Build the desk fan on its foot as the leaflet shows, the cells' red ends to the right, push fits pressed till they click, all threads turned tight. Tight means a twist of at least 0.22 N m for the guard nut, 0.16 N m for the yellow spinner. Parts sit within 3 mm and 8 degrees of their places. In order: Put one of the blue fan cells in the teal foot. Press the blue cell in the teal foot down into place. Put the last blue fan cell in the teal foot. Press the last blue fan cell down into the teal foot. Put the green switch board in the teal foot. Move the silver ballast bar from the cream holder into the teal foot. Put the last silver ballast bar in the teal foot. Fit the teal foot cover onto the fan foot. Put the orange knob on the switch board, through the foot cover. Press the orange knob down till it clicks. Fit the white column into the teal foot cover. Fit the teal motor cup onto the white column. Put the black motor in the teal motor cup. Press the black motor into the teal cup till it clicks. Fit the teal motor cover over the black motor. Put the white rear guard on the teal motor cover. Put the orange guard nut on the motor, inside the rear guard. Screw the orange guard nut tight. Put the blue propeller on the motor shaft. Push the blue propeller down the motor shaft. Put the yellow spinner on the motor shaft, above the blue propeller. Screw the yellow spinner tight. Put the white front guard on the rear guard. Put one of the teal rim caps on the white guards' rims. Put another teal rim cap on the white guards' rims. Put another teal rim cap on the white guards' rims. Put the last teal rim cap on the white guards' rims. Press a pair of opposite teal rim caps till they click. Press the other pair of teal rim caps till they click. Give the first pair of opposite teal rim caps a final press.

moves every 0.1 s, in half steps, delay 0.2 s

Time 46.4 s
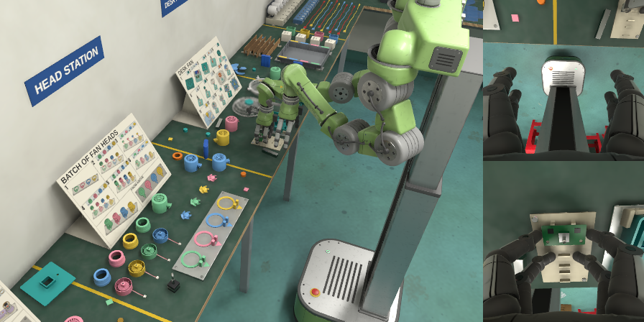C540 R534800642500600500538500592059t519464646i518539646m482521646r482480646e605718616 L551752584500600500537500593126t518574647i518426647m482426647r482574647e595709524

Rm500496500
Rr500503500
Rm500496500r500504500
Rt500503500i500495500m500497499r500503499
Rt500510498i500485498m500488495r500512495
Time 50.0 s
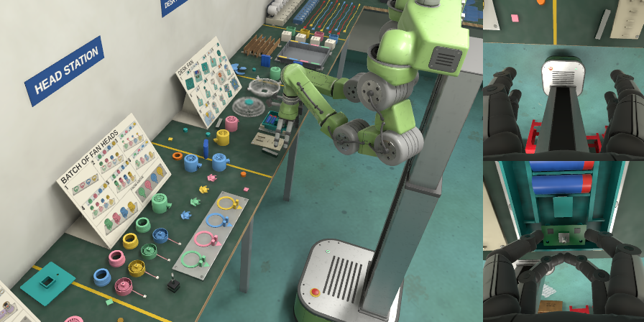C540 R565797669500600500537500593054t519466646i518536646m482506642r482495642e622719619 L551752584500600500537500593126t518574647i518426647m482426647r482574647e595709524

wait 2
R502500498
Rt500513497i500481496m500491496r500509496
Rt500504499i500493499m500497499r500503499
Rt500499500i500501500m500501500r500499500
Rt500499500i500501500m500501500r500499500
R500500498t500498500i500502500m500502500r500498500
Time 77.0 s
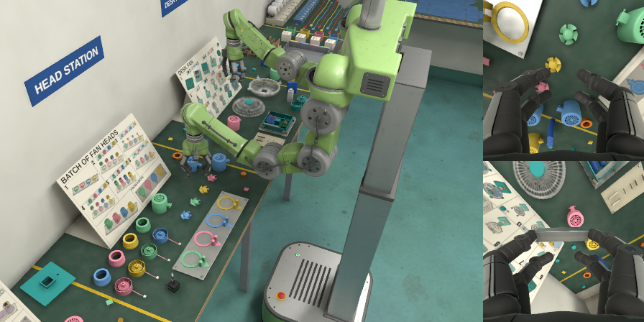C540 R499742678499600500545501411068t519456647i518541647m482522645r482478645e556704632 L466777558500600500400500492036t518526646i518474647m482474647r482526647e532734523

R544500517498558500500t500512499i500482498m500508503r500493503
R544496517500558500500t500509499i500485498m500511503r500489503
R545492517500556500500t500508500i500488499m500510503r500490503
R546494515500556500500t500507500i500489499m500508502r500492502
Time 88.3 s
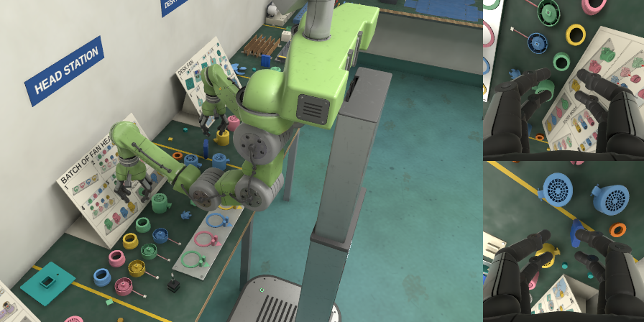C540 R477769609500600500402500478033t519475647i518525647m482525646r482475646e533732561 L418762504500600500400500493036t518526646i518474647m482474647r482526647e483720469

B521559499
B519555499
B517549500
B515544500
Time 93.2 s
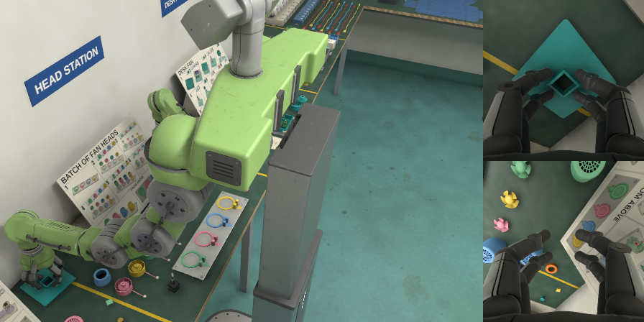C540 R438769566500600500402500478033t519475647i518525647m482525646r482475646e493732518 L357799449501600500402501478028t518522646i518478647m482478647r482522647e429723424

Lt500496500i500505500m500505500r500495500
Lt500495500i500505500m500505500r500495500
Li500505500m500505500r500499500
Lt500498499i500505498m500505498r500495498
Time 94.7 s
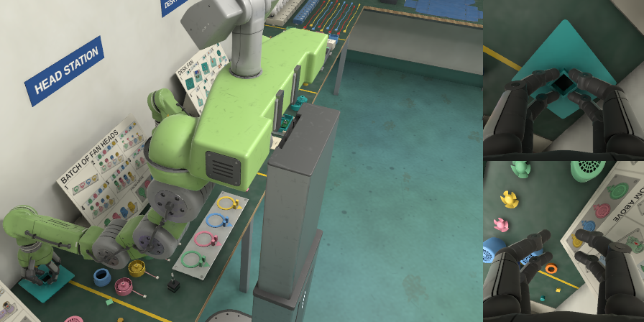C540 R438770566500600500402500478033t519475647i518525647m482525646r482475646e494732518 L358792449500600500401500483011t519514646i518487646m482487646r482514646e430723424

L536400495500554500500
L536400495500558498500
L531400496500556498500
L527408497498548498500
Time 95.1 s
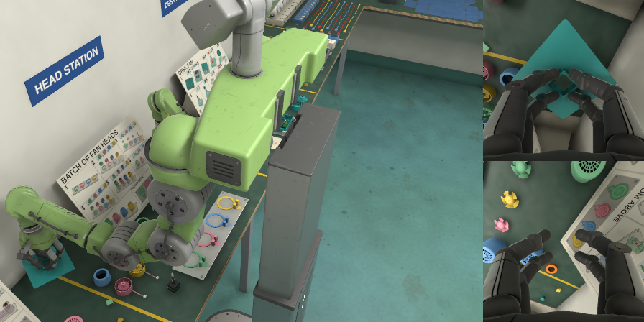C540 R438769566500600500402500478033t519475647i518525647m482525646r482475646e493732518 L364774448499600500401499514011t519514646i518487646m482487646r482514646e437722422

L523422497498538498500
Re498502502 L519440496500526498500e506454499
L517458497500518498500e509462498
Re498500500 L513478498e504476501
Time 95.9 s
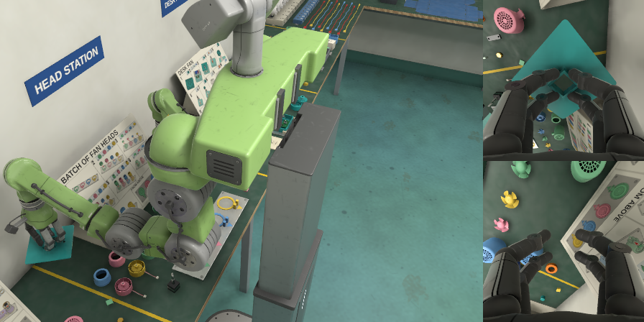C540 R438769566500600500402500478033t519475647i518525647m482525646r482475646e493733518 L372749447500600501416500555011t519514646i518487646m482487646r482514646e441709421

hold
B500499500
B498496500
B497491500
B495486500
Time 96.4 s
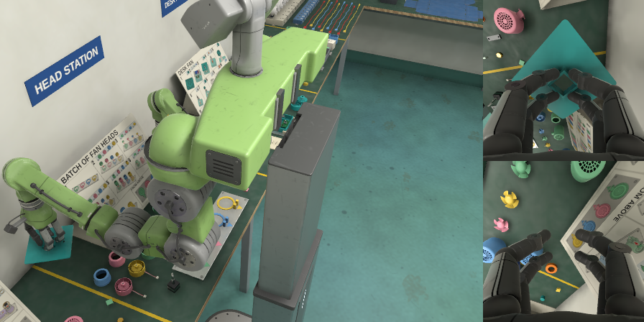C540 R438769566500600500402500478033t519475647i518525647m482525646r482475646e493733518 L372749447500600501416500555011t519514646i518487646m482487646r482514646e441709421

B493482500
B491478500
B490474500
B489469501
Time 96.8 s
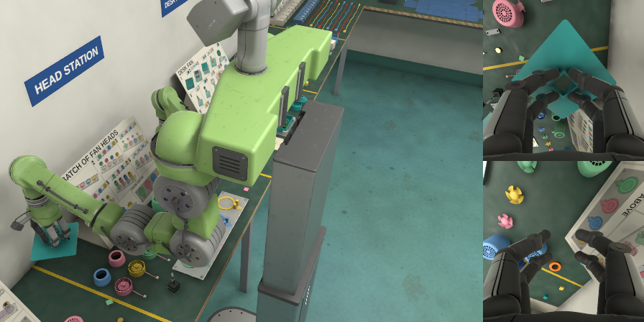C540 R442769570500600501402500478033t519475647i518525647m482525646r482475646e498733522 L376749451501600501416500555011t519514646i518487646m482487646r482514646e445709425

B488466501
B486462500
B484458500
B483455501
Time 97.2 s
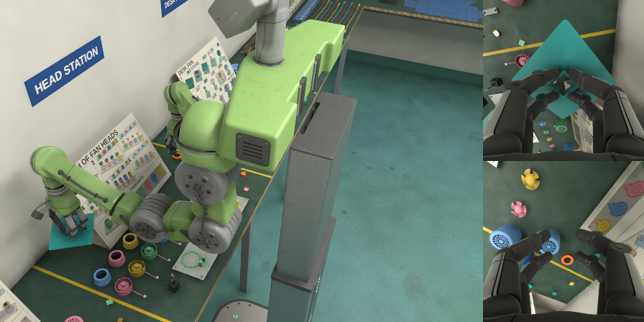C540 R451769580500600500402500478033t519475647i518525647m482525646r482475646e507733532 L386749461501600501416500555011t519514646i518487646m482487646r482514646e455709435

B482452501
B481448500
Lt499489495i501518492m501517493r501482492 B480446500
B479444501
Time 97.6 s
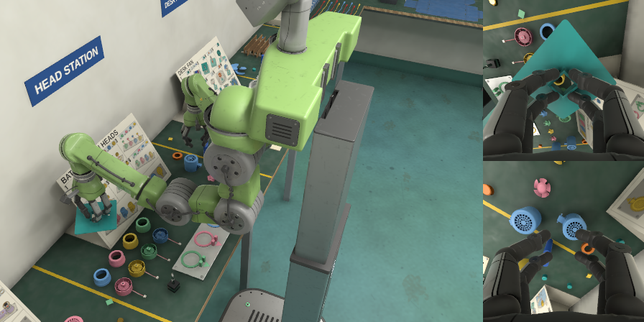C540 R466769595500600500402500478033t519475647i518525647m482525646r482475646e521733548 L400749476501600501416500555011t519514646i518487646m482487646r482514646e469709451

B478441501
B477439500
B477438500
B477437501
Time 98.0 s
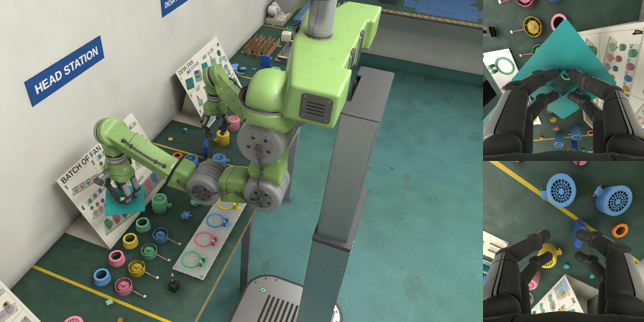C540 R484769614500600500403500478033t519475647i518525647m482525646r482475646e539733567 L418749496501600501416500554011t519514646i518487646m482486646r482514646e487709470

B476435501
B475434501
B476434501
B476434501
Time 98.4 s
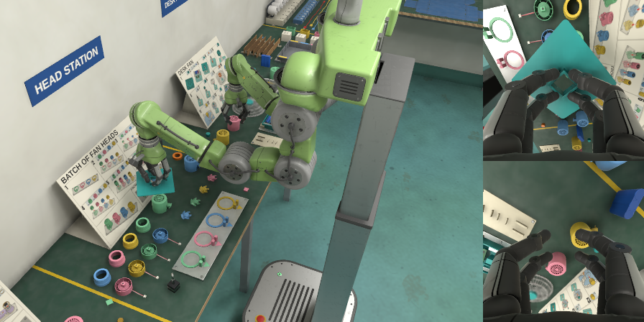C540 R501769634500600500403500478033t519475647i518525647m482525646r482475646e560733589 L436749515500600501416500554011t519514646i518487646m482486646r482514646e508709492

B475434500
B475435500
B476436501
B477437501
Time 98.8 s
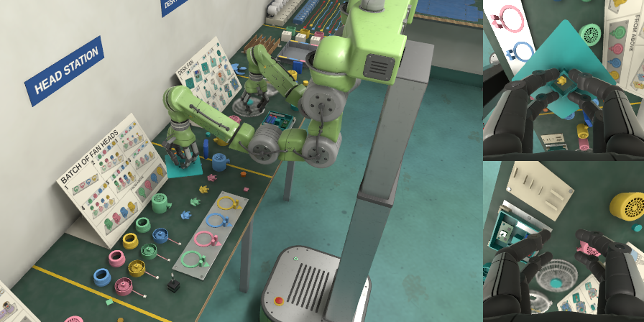C540 R525770659500600500403500477033t519475647i518525647m482525646r482475646e581733612 L460749540500600500416500554011t519514646i518487646m482486646r482514646e529709515

B477438501
B478440500
B478442500
B479444501
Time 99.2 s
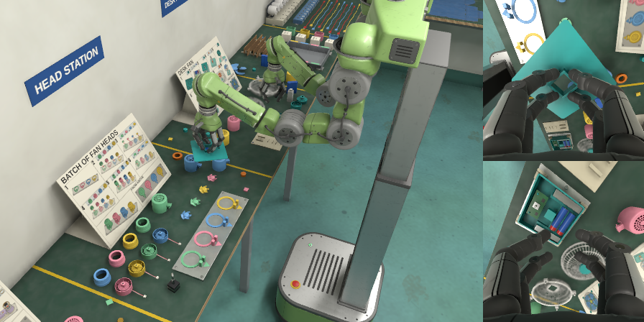C540 R545769681500600500403500477033t519475647i518525647m482525646r482475646e601733634 L481749562500600500416500554011t519514646i518487646m482486646r482514646e550709536

B480446501
B482450501
B482453500
B483455500
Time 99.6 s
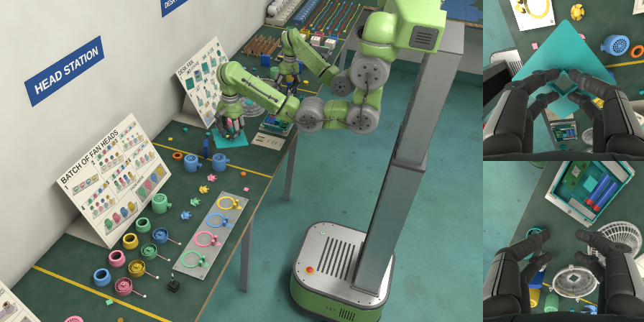C540 R563770701499600500403500477033t519475647i518525647m482525646r482475646e619733654 L499749581500600500416500554011t519514646i518487646m482486646r482514646e568709556

B485459501
B487463501
B488467500
B489471500
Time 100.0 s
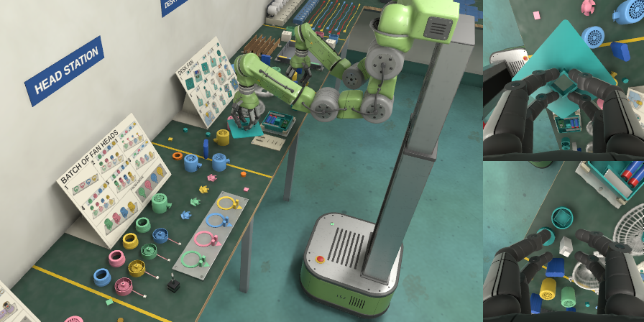C540 R577770716499600500403499477033t519475647i518525647m482525646r482475646e633733669 L513749597500600500416500554011t519514646i518487646m482486646r482514646e582709571

B490475500
B492479500
B494483500
B496488500
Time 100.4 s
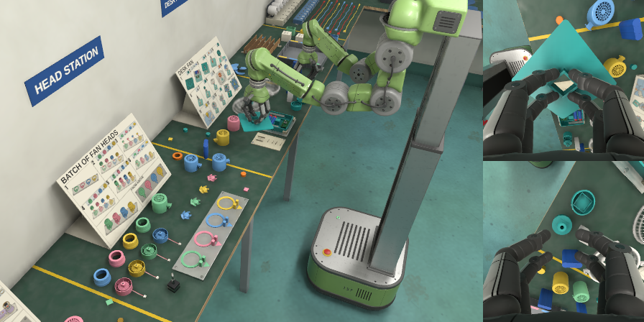C540 R587770727500600500403500477033t519475647i518525647m482525646r482475646e643733679 L523749607500600500416500554011t519514646i518487646m482486646r482514646e592709582

B497493500
B499497500
Li501518491m501518492r501482492
hold
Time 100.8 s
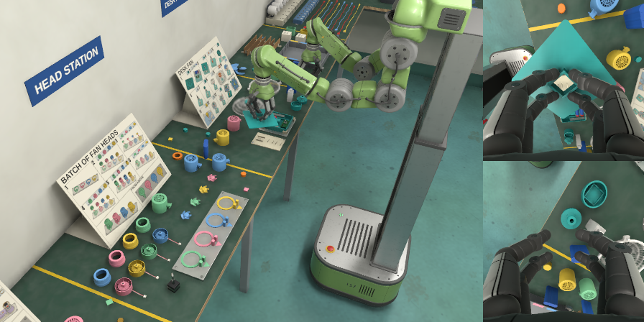C540 R591770731499600500403499477033t519475647i518525647m482525646r482475646e647733684 L527749612500600500416500554011t519514646i518487646m482486646r482514646e596709586

hold
Li501518492m501517492r501482492
hold
hold
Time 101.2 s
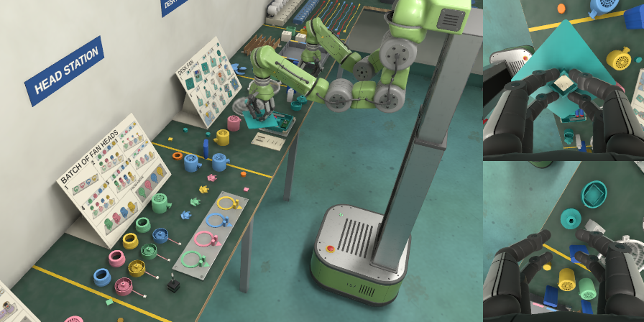C540 R591769731500600500403500477033t519475647i518525647m482525646r482475646e647733684 L526749611501600501416500554011t519514646i518487646m482486646r482514646e596709586

hold
hold
L509504514500502500500
L518512532500506500500e508502510
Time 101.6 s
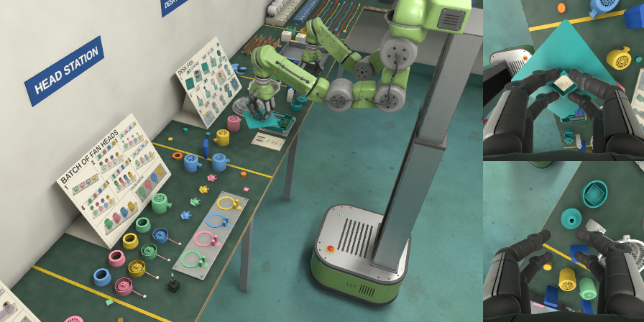C540 R591769731500600500403500477033t519475647i518525647m482525646r482475646e647733684 L527749612500600500416500554011t519514646i518487646m482487646r482514646e596709586

L525528550500512500500e511508515
L530540563500514500500i501517492m501517492r501482492
L533550570500518500500
L534552574502522500500
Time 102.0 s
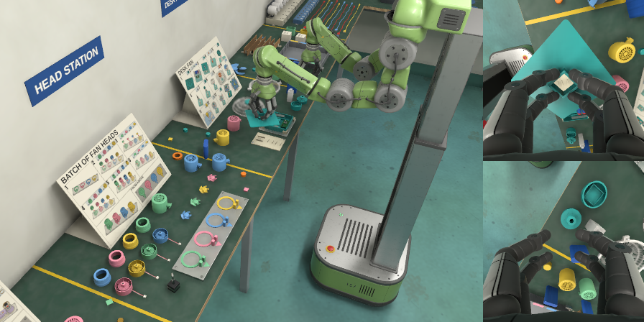C540 R591769731500600500403500477033t519475647i518525647m482525646r482475646e647733684 L530752618501600500418500558011t519514646i518487646m482487646r482514646e598710588

L536552577502524500500i501517492m501517492r501482492
L536550577502524502500i501517492m501517493r501482492
L537546579502524502500
L539544581502526500500
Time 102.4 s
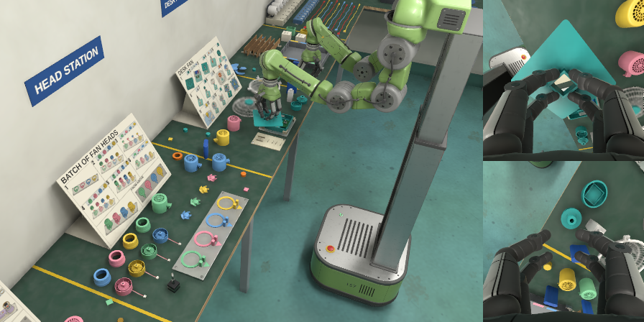C540 R591770731500600500403500477033t519475647i518525647m482525646r482475646e647733684 L537764635501600500428501570011t519514646i518487646m482487646r482514646e600715594

L539540581502526500500
L539538581502524500500
L538534583502522500500
L539530581502520500500
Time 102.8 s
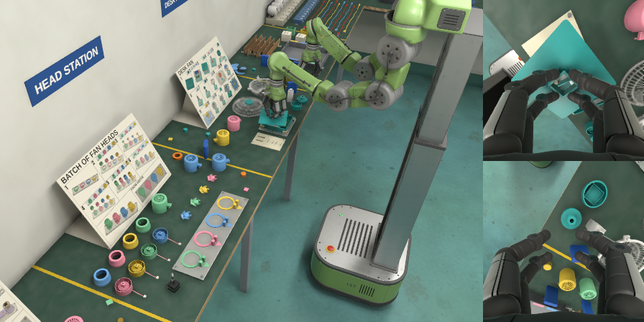C540 R591769731500600500403500477033t519475647i518525647m482525646r482475646e647733684 L545774653501600500443500582011t519514646i518487646m482487646r482514646e602718601

L534524574502518500500
L530516563502514500500
L522512545502508500500
L513512525502504500500
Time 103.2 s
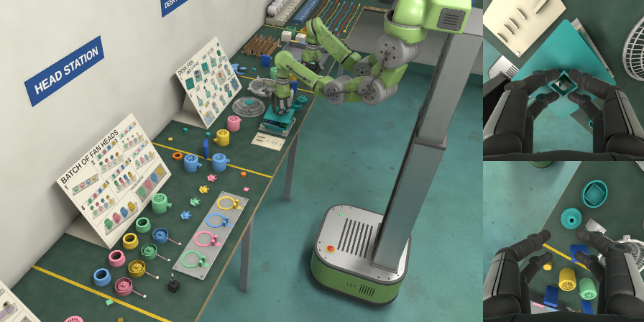C540 R591770731500600500403500477033t519475647i518525647m482525646r482475646e647733684 L553781671501600500456501590011t519514646i518487646m482487646r482514646e602717611

L504506509
L502500500i501517492m501517492r501482492
L501498496502500500500i501517492m501517492r501482492
Li501517492m501517492r501482492
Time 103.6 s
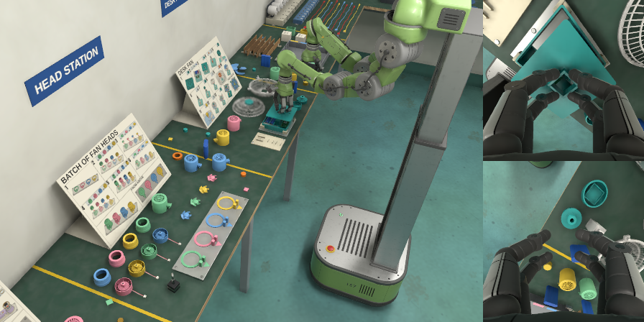C540 R591770731500600500403500477033t519475647i518525647m482525646r482475646e647733684 L556784678500600500460500592011t519514646i518487646m482487646r482514646e601716616

Li501517492m501517492r501482492
L492508490i501517493m501517493r501481492
L483520482i501517493m501517493r501481492
L482524480500502500500i501517493m501517493r501481492
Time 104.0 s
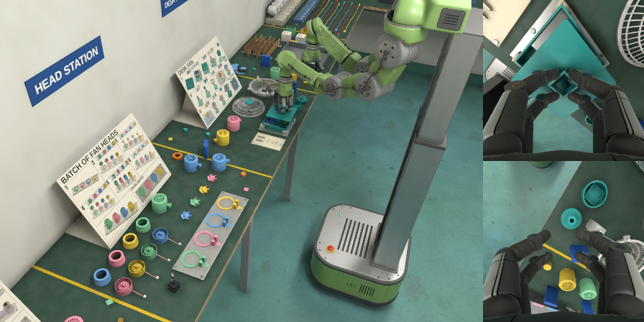C540 R591770731500600500403500477033t519475647i518525647m482525646r482475646e647733684 L556784678500600500460500592011t519514646i518487646m482487646r482514646e602716615

L485522483i501517492m501517492r501482492
L492518488i501518492m501517492r501482492
L499512494i501518492m501517492r501482492
L502510498i501518492m501517492r501482492
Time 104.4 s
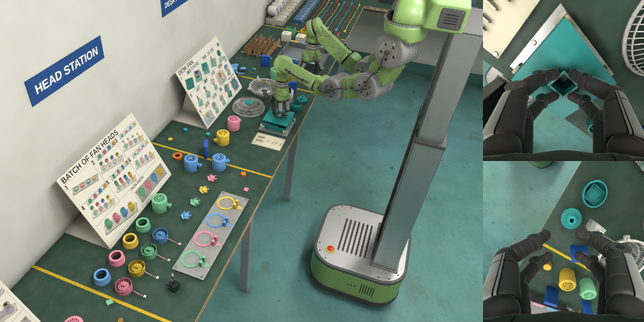C540 R591770731500600500403500477033t519475647i518525647m482525646r482475646e647733684 L552789675501600500461500592011t519514646i518487646m482486646r482514646e600717614

L502510498i501517492m501517492r501482492
Li501517492m501517492r501482492
Li501517492m501517493r501482492
L501500496i501517492m501517492r501482492
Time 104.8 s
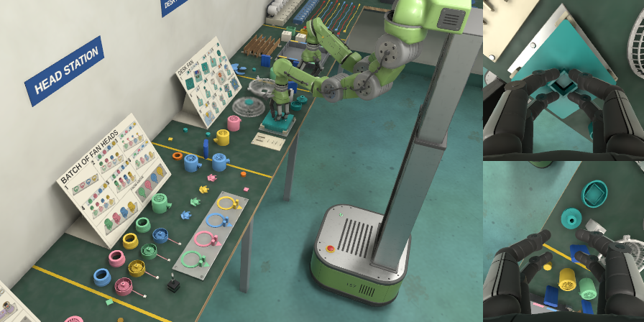C540 R591770731499600500403500477033t519475647i518525647m482525646r482475646e647733684 L552792674500600500461500592011t519514646i518487646m482487646r482514646e600718614

Li501517492m501517492r501482492
Li501517493m501517493r501482492
L502510498i501517493m501517493r501481492
L502522498i501517493m501517493r501481492
L503532496i501517492m501517492r501482492
L503540495
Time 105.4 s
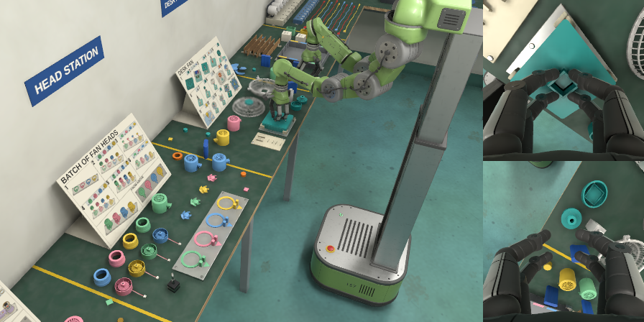C540 R591769731499600500403500477033t519475647i518525647m482525646r482475646e647733684 L552792675500600501461499592011t519514645i518487646m482486646r482514646e600717614

L503542495
L501536494
L504520493
L504504493
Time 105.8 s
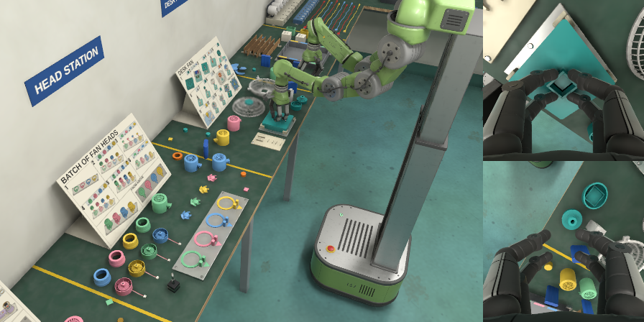C540 R592769730499600500403499477033t519475647i518525647m482525646r482475646e647733684 L552793675499600501461499592011t518513645i518485644m482485644r482513645e599717615

L503494495
L503486495
L503486495
hold
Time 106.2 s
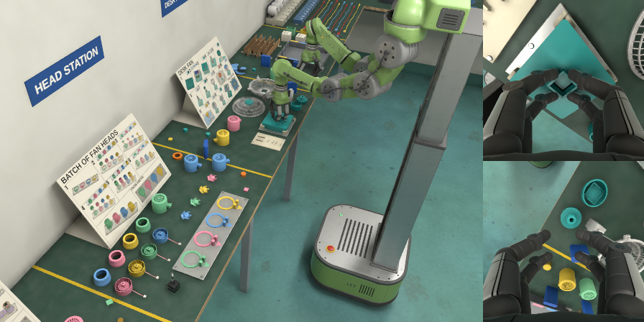C540 R590770732500600500403500477033t519475647i518525647m482525646r482475646e647733684 L552793675501600500461500592011t518513645i518486645m482486645r482513645e599718615

hold
hold
hold
L500498498
L500502498t500491496i500513495m500513495r500486494
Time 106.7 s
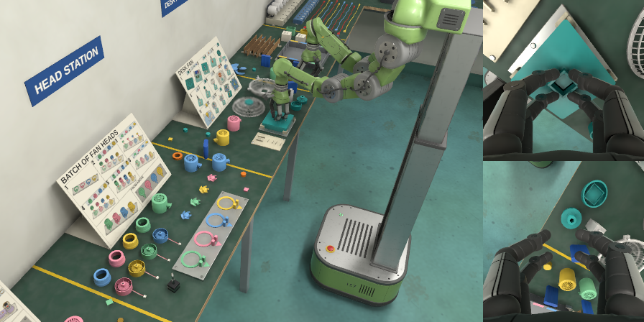C540 R591770731500600500403500477033t519475647i518525647m482525646r482475646e647733684 L552792674500600500461500592011t518514645i518487645m482486645r482514646e600718614

Lt500497499i500504499m500505499r500495499
Lt500501500i500499500m500499500r500501500
Lt500502500r500501500
Li500499499m500499499r500502499
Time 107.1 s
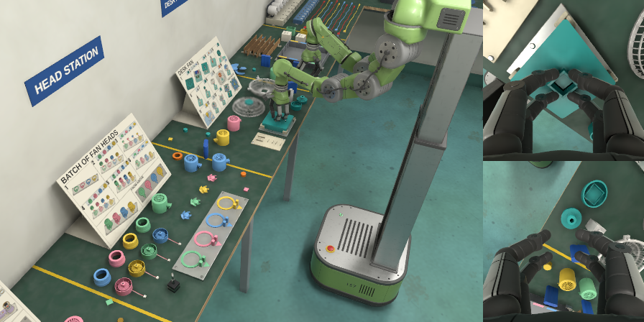C540 R591769731500600500403500477033t519475647i518525647m482525646r482475646e647733684 L552792674500600500461500592012t519514645i518486646m482486646r482514646e600718614

Lt500502500i500498500m500498500
Lt500506500i500494500m500494500r500507500
Lt500507501i500492501m500492501r500508501
L503500496r500506501
Lm500497501
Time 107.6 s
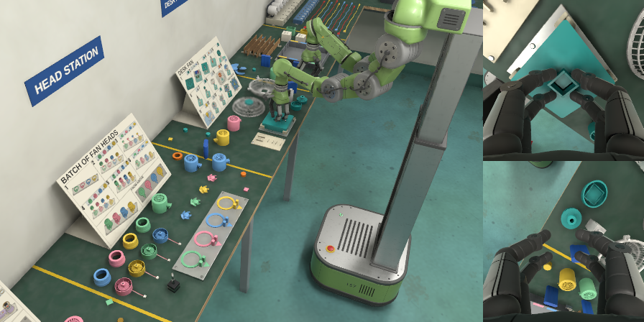C540 R591770731500600500403500477033t519475647i518525647m482525646r482475646e647733684 L552792674500600500461500592020t519518646i518483646m482482646r482518646e600718614

Lm500499500
Lt500501500
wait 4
L501498496
Lm500499501
hold
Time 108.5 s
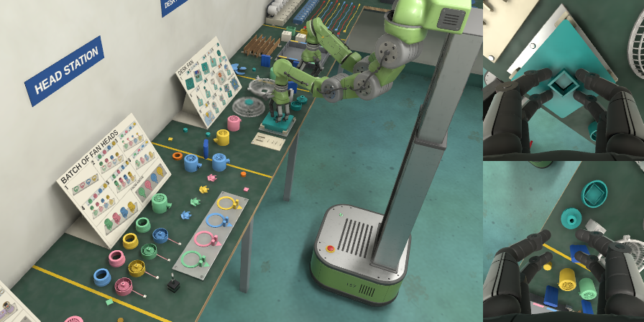C540 R591770731500600500403500477033t519475647i518525647m482525646r482475646e647733684 L552792674500600500461500592032t519524646i518476646m482477646r482524647e600718614

hold
L501478496
L500454492500498500500t500501500r500501500
L489438471500496500500m500500499
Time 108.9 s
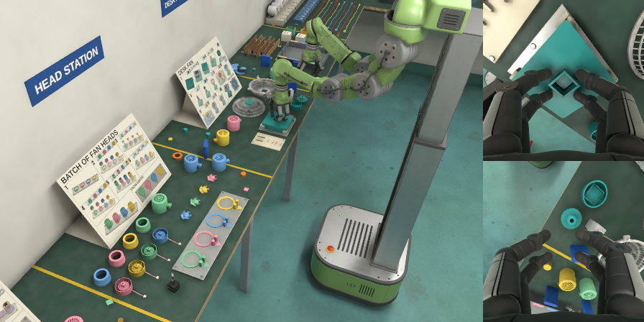C540 R591770731500600500403500477033t519475647i518525647m482525646r482475646e647733684 L552792674500600500461500592032t519524646i518476646m482476647r482524647e600718614

L480440445500494500500
L469460420500490500500
L461486402500488500500
L458502396498488500500
